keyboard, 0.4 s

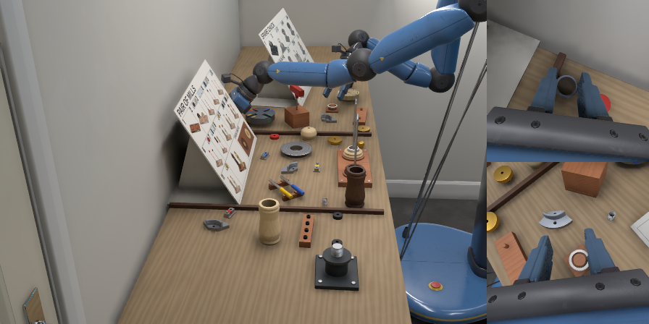R 283 728 1953, -46 68 -57, -78 0 63, 46. L -112 761 1828, -70 71 -7, -10 0 99, 31. Base. Camera 1614, -2 45 89, 100 4 0

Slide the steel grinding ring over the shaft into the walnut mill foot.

L> r1 x10
